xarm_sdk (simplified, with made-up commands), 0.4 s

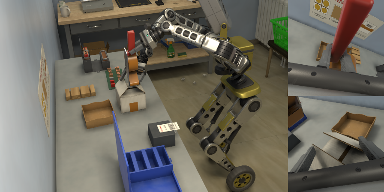R 630 39 161, 67 58 -46, 65 -76 0, 104. L 633 164 399, 88 -11 -46, -3 -98 19, 22. Base. Camera 980 1715 1096, -21 -83 -52, -96 28 -6
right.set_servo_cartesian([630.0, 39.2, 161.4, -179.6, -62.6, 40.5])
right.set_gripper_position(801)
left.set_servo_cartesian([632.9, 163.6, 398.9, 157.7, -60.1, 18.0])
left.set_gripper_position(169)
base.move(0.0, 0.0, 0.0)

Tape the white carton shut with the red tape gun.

right.set_servo_cartesian([630.7, 43.0, 127.8, -179.8, -66.3, 21.6])
right.set_gripper_position(556)
left.set_servo_cartesian([631.2, 62.8, 400.2, 157.0, -60.1, 18.5])
left.set_gripper_position(81)
